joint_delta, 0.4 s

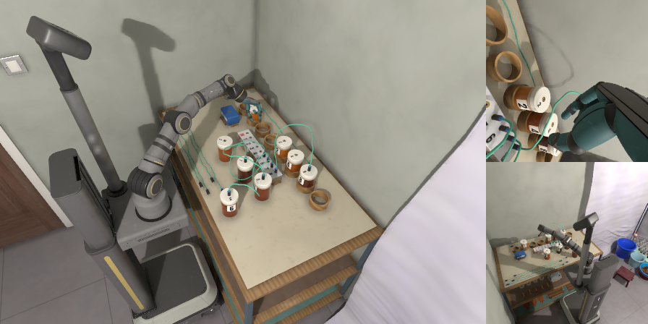R joints -39 55 -19 40 -30 68 25, 626 189 269, -1 -56 -83, 100 0 -2, 14, tips 13 21 105, 13 59 105, 5 37 63. Torso joints 566. Base. Camera 71 -816 1187, 30 61 -73, 90 -43 0

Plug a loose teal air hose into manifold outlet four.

R499501500499500501500499t500500500i500500500m500500499 B500587500
